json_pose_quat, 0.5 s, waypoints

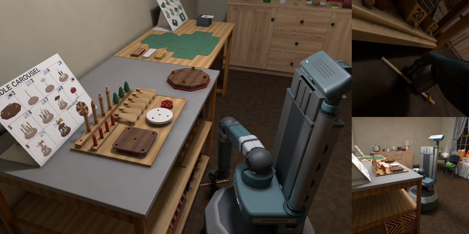R 184 -432 15, 1 -3 -100, 24 -97 3, 33, tips 15 23 124, 21 70 125, 4 70 125. Base. Camera 423 937 1486, 1 -83 -56, -100 -1 -1
{"arm": {"position": [0.184, -0.432, 0.015], "rotation": [0.013, 0.992, 0.123, 0.002], "gripper": 0.033, "thumb": [0.015, 0.023, 0.124], "index": [0.021, 0.070, 0.125], "middle": [0.004, 0.070, 0.125]}, "base": [0.000, 0.000, 0.000]}

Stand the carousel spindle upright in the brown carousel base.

{"arm": {"position": [0.184, -0.431, 0.015], "rotation": [0.006, 0.992, 0.123, -0.001], "gripper": 0.018, "thumb": [0.015, 0.030, 0.124], "index": [0.021, 0.063, 0.125], "middle": [0.004, 0.061, 0.125]}, "base": [0.000, 0.000, -0.001]}
